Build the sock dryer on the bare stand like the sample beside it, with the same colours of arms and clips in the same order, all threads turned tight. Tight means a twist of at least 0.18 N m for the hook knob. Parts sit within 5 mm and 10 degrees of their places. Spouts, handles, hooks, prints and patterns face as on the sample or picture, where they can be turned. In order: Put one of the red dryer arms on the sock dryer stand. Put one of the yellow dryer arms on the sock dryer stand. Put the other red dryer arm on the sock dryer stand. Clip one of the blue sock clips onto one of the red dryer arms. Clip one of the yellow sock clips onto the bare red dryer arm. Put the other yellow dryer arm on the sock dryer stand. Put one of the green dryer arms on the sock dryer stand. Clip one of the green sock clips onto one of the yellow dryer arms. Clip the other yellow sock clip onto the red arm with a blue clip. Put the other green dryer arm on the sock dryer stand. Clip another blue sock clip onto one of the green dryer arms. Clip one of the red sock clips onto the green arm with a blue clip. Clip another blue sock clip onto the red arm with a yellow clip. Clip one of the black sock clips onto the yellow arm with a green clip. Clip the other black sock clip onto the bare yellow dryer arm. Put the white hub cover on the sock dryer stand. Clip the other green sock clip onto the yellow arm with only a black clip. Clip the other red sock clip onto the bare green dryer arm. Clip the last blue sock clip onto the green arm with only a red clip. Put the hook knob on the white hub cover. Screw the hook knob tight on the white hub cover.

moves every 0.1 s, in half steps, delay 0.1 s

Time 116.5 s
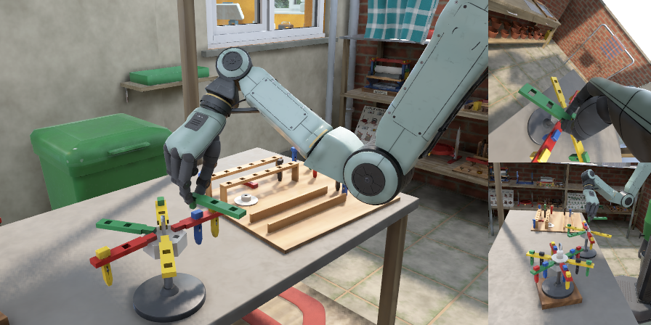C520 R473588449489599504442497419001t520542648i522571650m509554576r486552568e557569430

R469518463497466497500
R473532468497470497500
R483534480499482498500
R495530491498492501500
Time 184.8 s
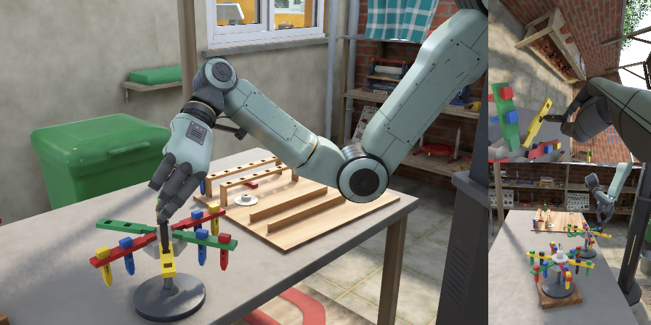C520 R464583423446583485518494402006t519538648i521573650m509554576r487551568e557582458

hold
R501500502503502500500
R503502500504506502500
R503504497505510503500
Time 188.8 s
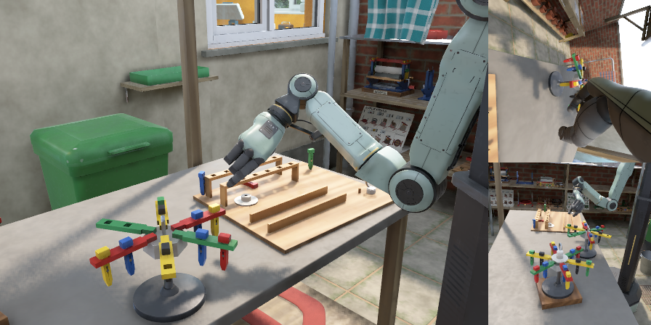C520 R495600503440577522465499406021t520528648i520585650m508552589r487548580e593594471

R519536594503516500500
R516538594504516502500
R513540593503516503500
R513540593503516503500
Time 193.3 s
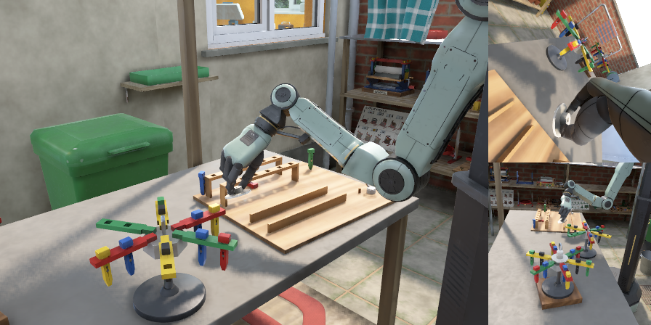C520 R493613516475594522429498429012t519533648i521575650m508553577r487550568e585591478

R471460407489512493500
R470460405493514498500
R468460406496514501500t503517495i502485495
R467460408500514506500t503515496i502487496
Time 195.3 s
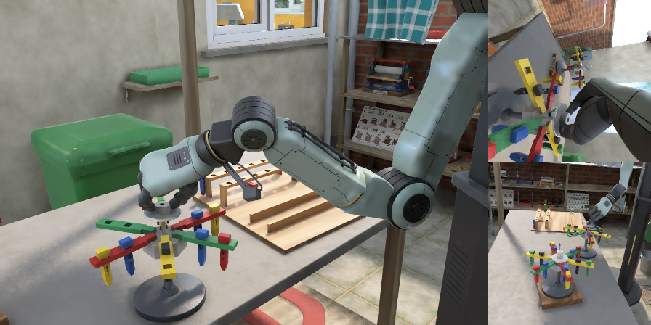C520 R459589442471574561407493464013t520533648i521575650m508554576r487552567e573589444

hold
hold
hold
hold
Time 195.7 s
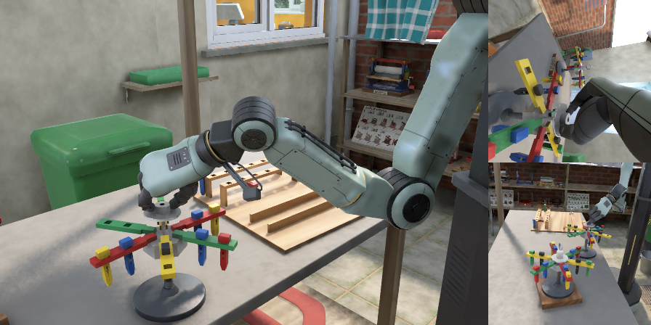C520 R459589442471574560407493464013t520533648i521575650m508554576r487552567e573589444

R498500501503500497500
R498498501505500493500
R498500501504500492500
R498504501
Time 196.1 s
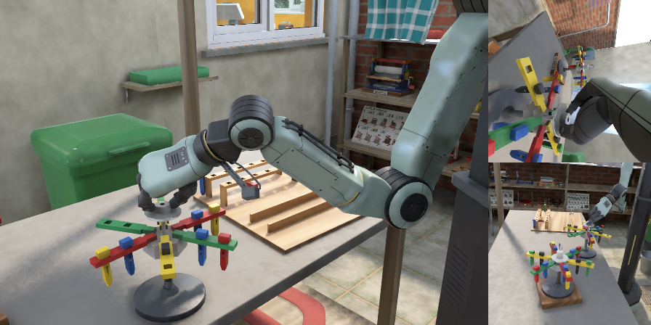C520 R459589442474574562407497464013t520533648i521575650m508554576r487552567e572588444

R498510501502500496500
R500512500
R502510499
R502510499
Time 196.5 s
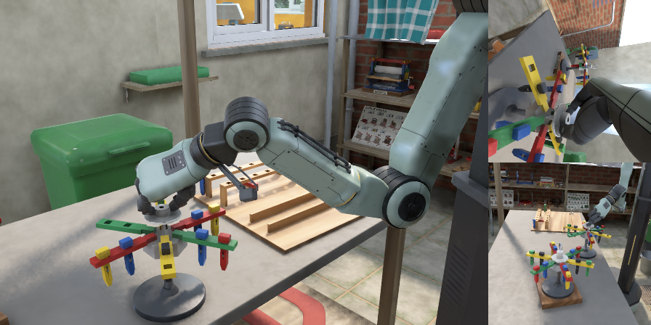C520 R459591442476574563407500464013t520533648i521575650m508554576r487552567e571588443

R500510500
R500512500
R500512500
R500510500
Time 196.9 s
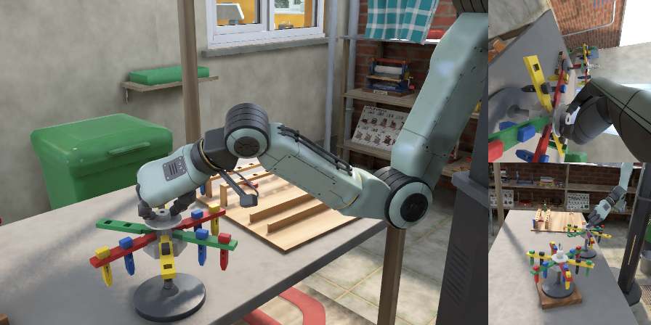C520 R459594442476574563407500464013t520533648i521575650m508554576r487552567e572589444

R500510500
R500510500
R501510502
R501510502
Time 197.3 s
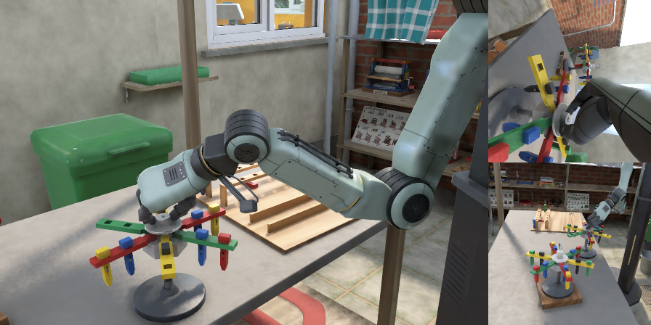C520 R459596442476574563407500464013t520533648i521575650m508554576r487552567e573589444

R500508500
hold
hold
R502504499t501508498i501493498
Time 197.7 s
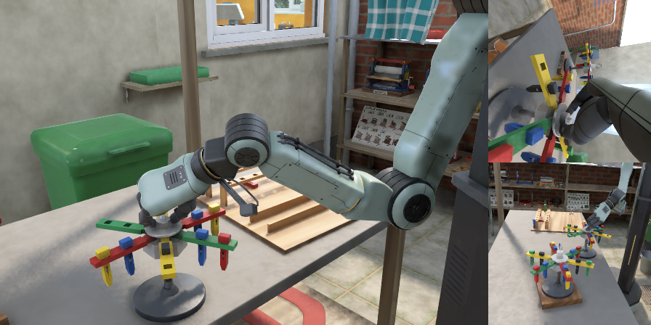C520 R459598442475574563407500464013t520533648i521575650m508554576r487552567e574589444

R502506499t500504499i500497499
Rt500499500i500501500
hold
Rt500499500
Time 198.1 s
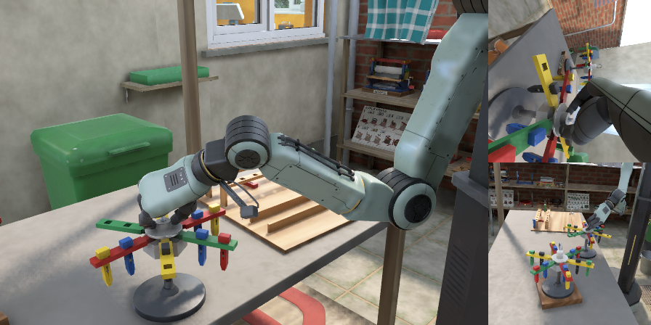C520 R459598442475574563407500464015t520531648i521577650m508554576r487552567e574589444

Rt500499500i500501500
Rt500498500i499502500
Rt500494500i499507500m500500502r500499502
Rt500495500i499507499r500498506
R501498502t500497500m500499508
R501486502t500501500i500502500m500500507r500499506
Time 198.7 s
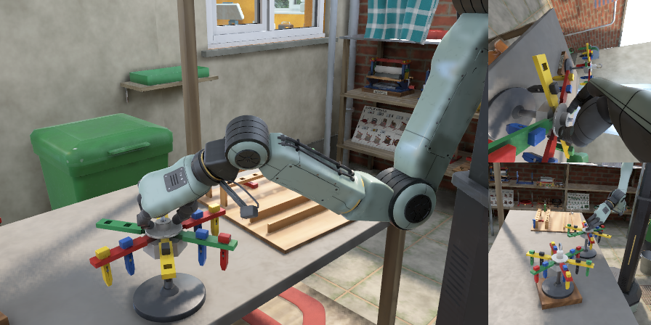C520 R459598442475574563407500464022t520527648i520583650m508554577r487551569e574589444

R502474506498502501500t499503500i500499500m500499511r500498508
R513462528497508500500t499506500i500496500
R528460555495514497500i500495500
R538472576492520496500t500504500
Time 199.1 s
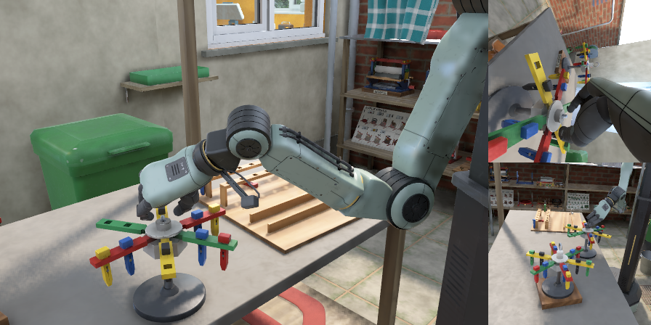C520 R461593445477575563406499466020t519529648i520584650m508552588r487548579e573589444

R543488589490524498500t500503500i500496500
R546500592490524498500t500501500i500498500
R546506592490524498500t501507498i501492498m500500498r500500498
R547508593490524498500t500501500i500498500m499500500r500501500
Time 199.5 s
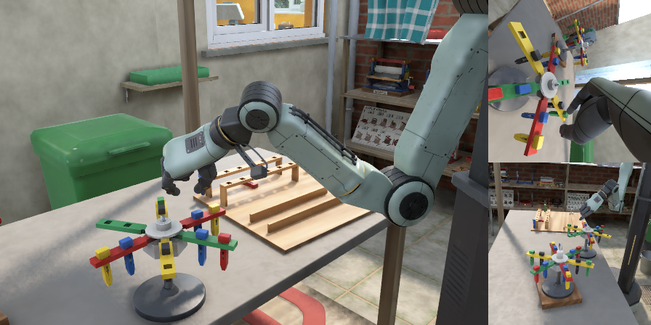C520 R471590463488580559402499482013t519533648i520579650m508553589r487548580e576591450

R547506593490524498500t500503499i500496499r500500499
R546508592490524498500t500508498i501492498m500500498r500500498
R546508592492524499500t500499501i500501501m500500501r500500501
R547508593490524501500t500502500i500498500m501500500r500500501
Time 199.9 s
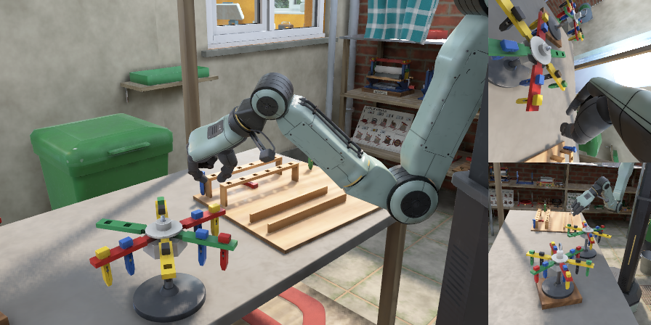C520 R482592483499585553400499500006t520538647i521574649m507552589r487548578e581592456

R547506593490524501500t500495502i499506502m500500502r500500502
R547506593490524501500t500497501
R546508592490524501500
R546508592491524502500
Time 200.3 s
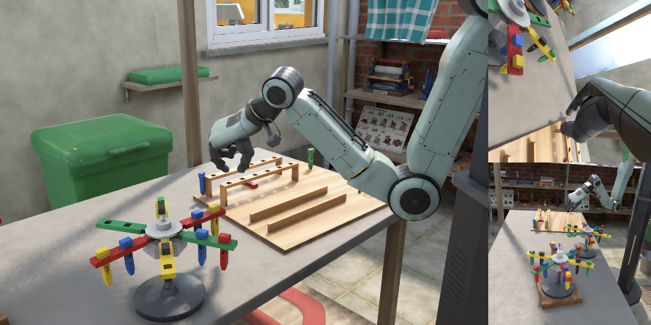C520 R493594504507589545402499518008t520537648i521576650m508552589r487548580e586593461

R547508593491524502500
R549506592491524502500
R549506592491524502500
R547508593493524504500
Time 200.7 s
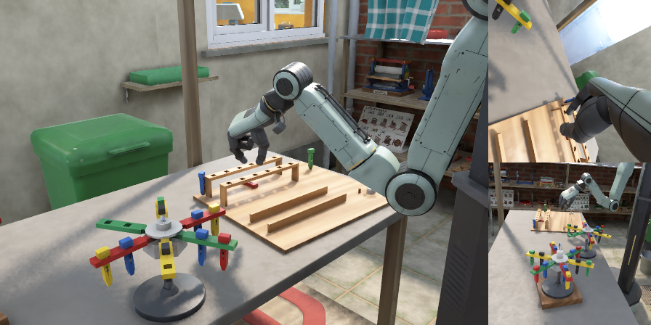C520 R506596527514593534408500538010t519535649i521577650m508552590r487548580e588593468

R547508593491524505500
R549508592491524505500
R549508592493524504500
R547508593494524505500
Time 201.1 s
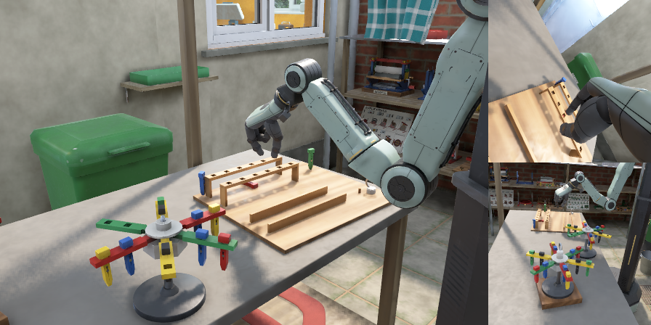C520 R516598545516595525415500553010t519535649i521577650m508552590r487548580e588593474

R547508593492524506500
R549506592492524506500
R550506594495524507500
R550508594495524507500
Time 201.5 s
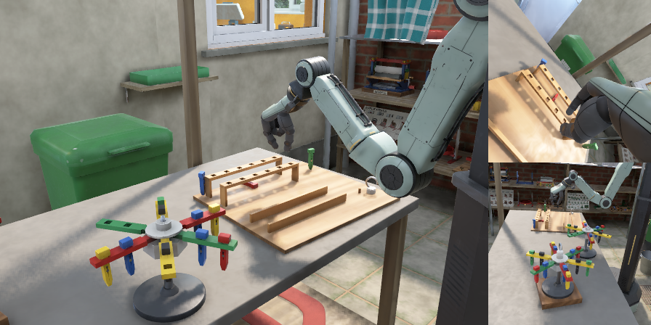C520 R527600565515598516426500568010t519535649i521577650m508552590r487548580e588590483

R550508591494522508500
R550508591494522508500
R549508592495524510500
R549508592496524508500
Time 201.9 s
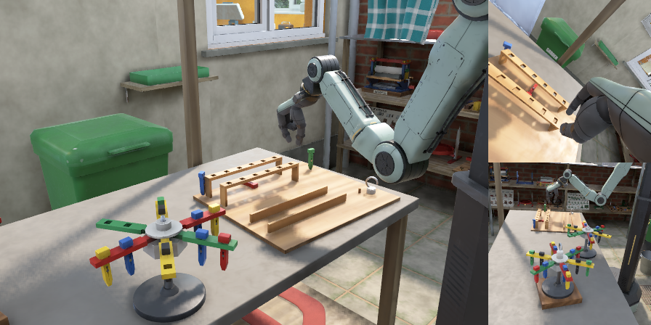C520 R539602585511599508440500580010t519535649i521577650m508552590r487548580e590587494

R549508592496524508500
R549512592496524508500
R548520588496522508500
R542532577499520508500
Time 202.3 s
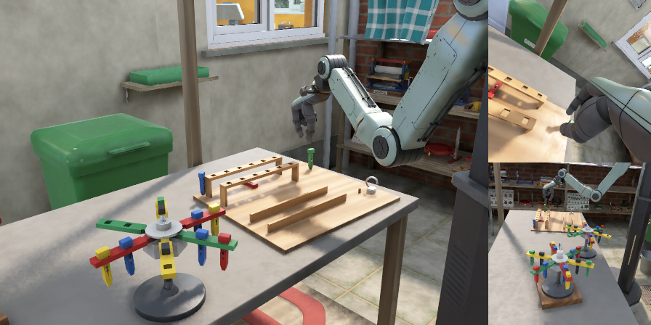C520 R550604606505600502455501589010t519535649i521577650m508552590r487548580e592581506

R534542563501516507500
R520540536501510504500
R505530512
R498518501
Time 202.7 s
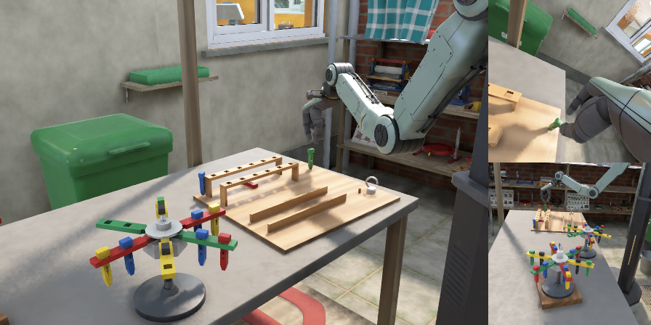C520 R558613620499600499467501594010t519535649i521577650m508552590r487548580e595578513

hold
hold
hold
hold
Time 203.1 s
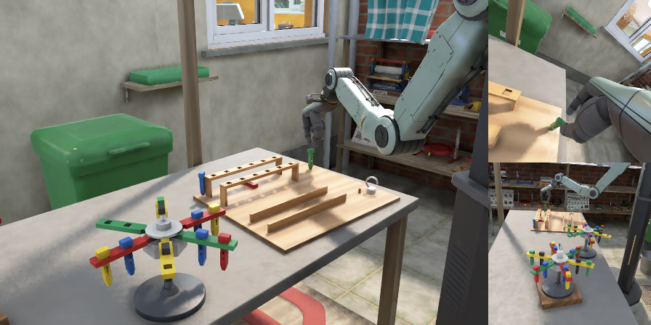C520 R558614620500600500467500594010t519535649i521577650m508552590r487548580e595578512

R499510498500502500500
R497520497
R499524498500502500500
R498524501t500503500i500498500
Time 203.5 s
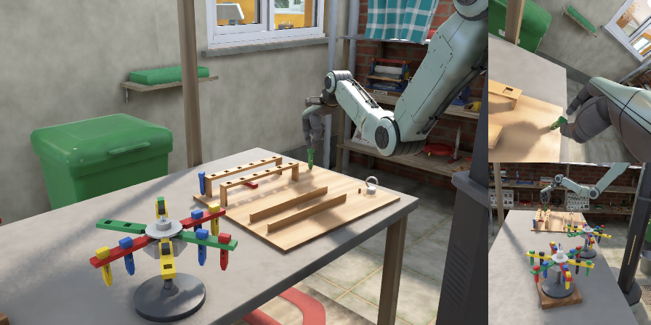C520 R557617619500600500468500595010t519535649i521577650m508552590r487548580e595578511

R499522498t500506500i501494500
R499518498t500506500
R500510500t500505500i501494500
Rt500502500
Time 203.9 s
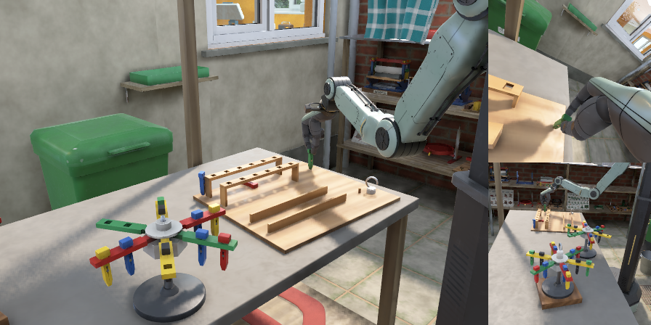C520 R557622619500600500468500595003t519540649i521572650m508552590r487548580e595579511

Rt501507498i501492498m500500499r500500499
Rt501515495i502486495m500500496r500500496
Rt502521492i503480492
Rt502520493m500500496r500500496
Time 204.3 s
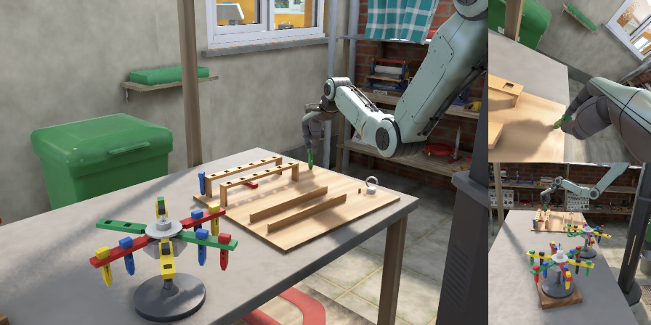C520 R557622620500600500468500595001t519542649i522570650m508553587r487549577e595579511

R500498500t503520493i504480492m500500496r500500497
R500486500m500500496r500500497
R497470500m500500496r500500497
R490448498499502498500m500500496r500501497
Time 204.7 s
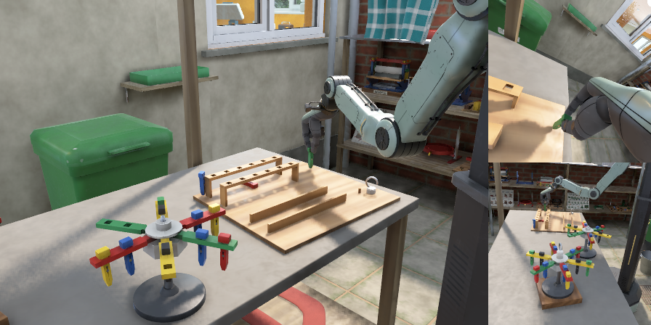C520 R557619619500600500468500595000t519542648i524570650m508553582r487549573e595579511

R478428495496502498500
R453426490493504498500i501480492m500500497r500501497
R427438485492506496500m500500497r500501497
R411460481489506496500
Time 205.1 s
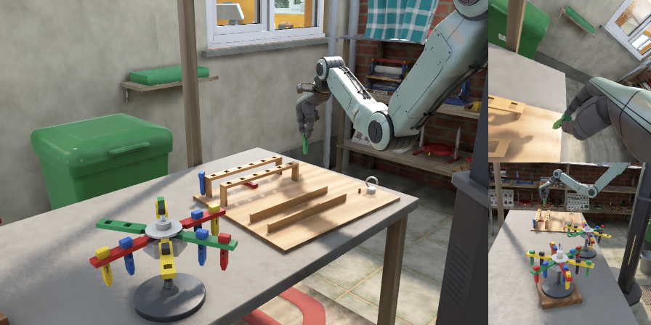C520 R550605618501600497471503596000t519542648i522569650m508553578r487550570e591576514

R401478479489508496500t504521493m500501498r500501498
R398486478489508496500
R401488479487508498500
R401488479487508498500
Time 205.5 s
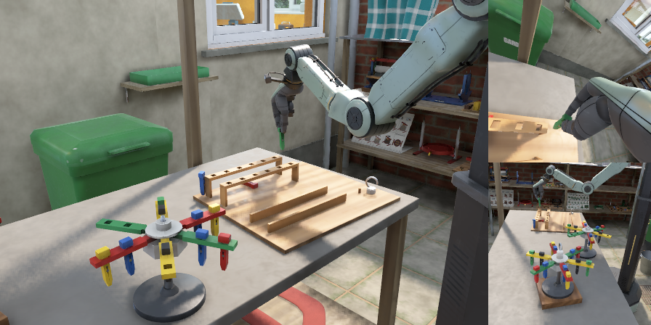C520 R525600612503599487478514596001t519542648i521569650m508554576r487551567e574565520

R401490479487508498500
R400490480489508499500
R401494479490508498500
R416506481490506498500
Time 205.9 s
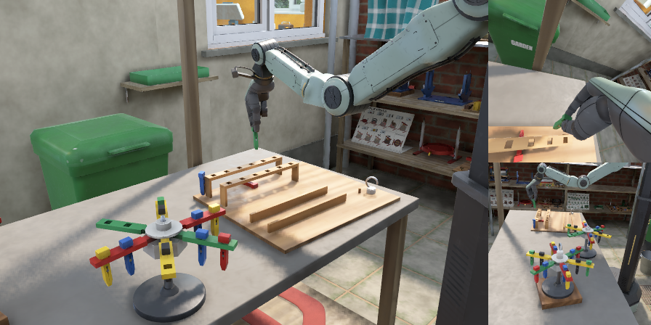C520 R505598608504597478483522596001t519542648i521569650m508554576r487551567e563555523

R430518485492504499500
R453524490496504501500
R478526495
R494522500
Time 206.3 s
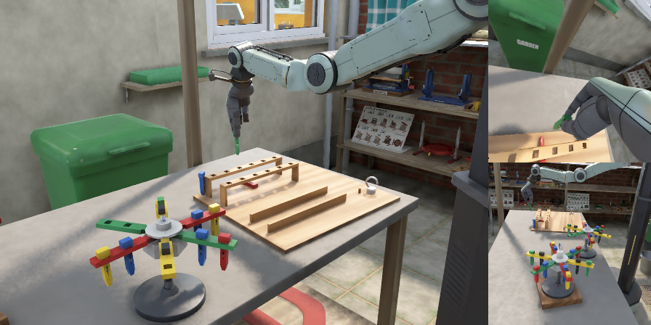C520 R491603605504596473487528595001t519542648i521569650m508554576r487551567e552541526

hold
hold
hold
Rt505521493i503481493r500501500
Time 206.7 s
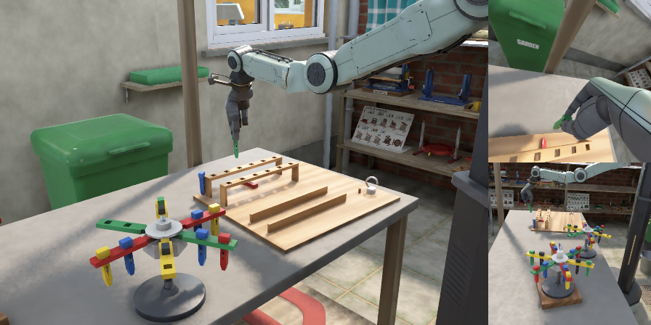C520 R491604605504596473487527595001t519542648i521569650m508554576r487551567e552541526

hold
hold
R502510496
R502524490
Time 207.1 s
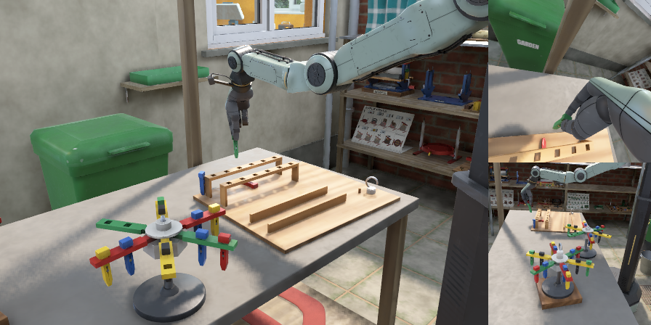C520 R491604605504596473487527595001t520542648i521570650m508554576r487552567e552541526

R502536487
R503544485
R504548483
R504544483
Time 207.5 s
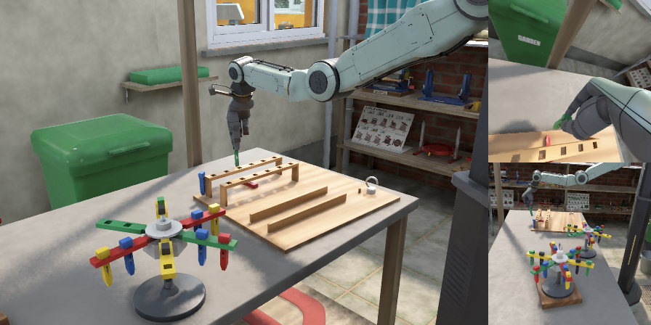C520 R492613602504596473487527595001t520542648i521570650m508554576r487552567e553546524

R504536486
R501526492
R502520493
R502516493
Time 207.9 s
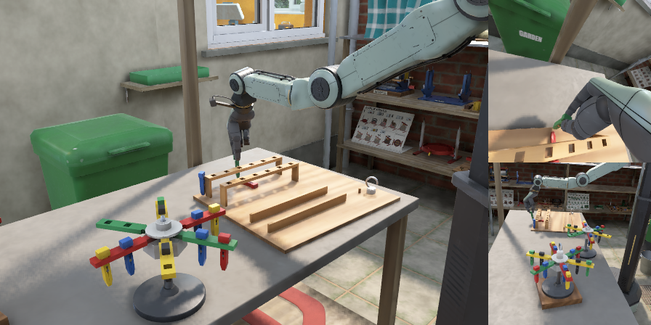C520 R492620599504596473487527595001t520542648i521570650m508554576r487552567e554549521

R504510492500500497500
R507502489501500492500
R506500485501500486500
R503500482501500483500
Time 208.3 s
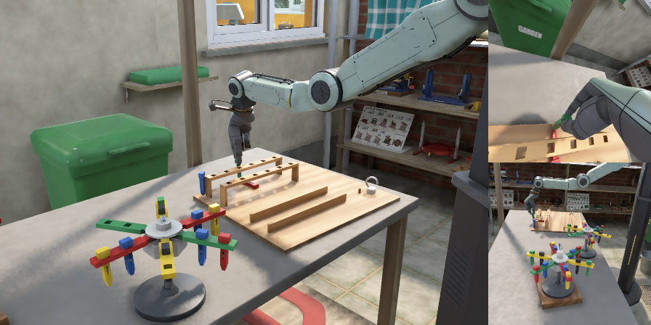C520 R494622597508596473488527595001t520542648i521570650m508554576r487552567e554551520

R500500484501500486500
R501498492502500490500
R497490500
R495478507
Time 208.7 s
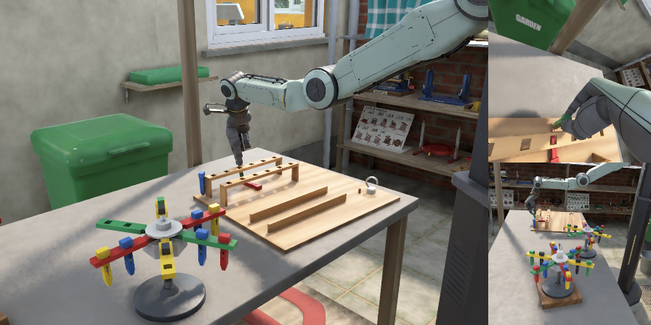C520 R494622595517595475491527596001t520542648i521570650m508554576r487552567e551549519

R493460514
R490448516
R489442517
R490446516499500498500
